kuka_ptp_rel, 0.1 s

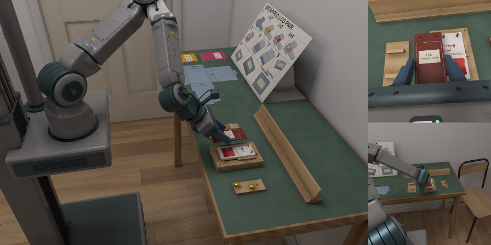R joints -34 58 -71 136 -52 -67 -117, 537 -142 67, 72 -1 -70, -2 -100 -1, 55. Torso joints 474. Base. Camera 252 -886 715, 16 78 -61, 98 -20 0

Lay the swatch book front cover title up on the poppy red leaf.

PTP_REL {A1 2.48, A2 0.51, A3 0.23, A4 -0.91, A5 -0.66, A6 -1.25, A7 -0.69}
GRIP(49.3)
